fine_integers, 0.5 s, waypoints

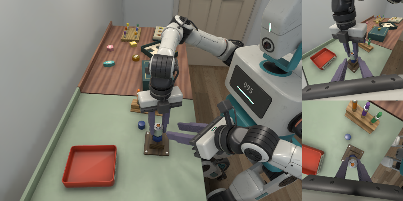R 478 13 84, 0 0 -100, -100 2 0, 32. L 442 80 143, 39 -72 -57, -88 -47 0, 42. Base. Camera 646 463 654, -22 -71 -67, -96 27 3
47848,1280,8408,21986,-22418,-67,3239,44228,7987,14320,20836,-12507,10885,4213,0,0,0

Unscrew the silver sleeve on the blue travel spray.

47736,1370,8407,30122,-8998,-107,2307,44223,7987,14325,20835,-12508,10885,4213,2,2,1
